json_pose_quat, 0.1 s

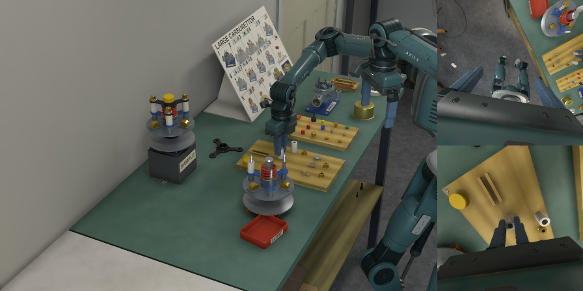R 418 -332 49, 0 0 -100, -85 -53 0, 18. L 340 93 393, 0 0 -100, 0 -100 0, 110. Base. Camera 1136 1393 1198, -24 -82 -52, -96 29 -2
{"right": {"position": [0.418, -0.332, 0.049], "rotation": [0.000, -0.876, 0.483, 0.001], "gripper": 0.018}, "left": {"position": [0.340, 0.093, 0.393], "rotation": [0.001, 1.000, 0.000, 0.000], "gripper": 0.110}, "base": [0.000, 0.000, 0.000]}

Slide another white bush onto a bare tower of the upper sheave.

{"right": {"position": [0.423, -0.319, 0.074], "rotation": [0.000, -0.882, 0.471, 0.001], "gripper": 0.012}}
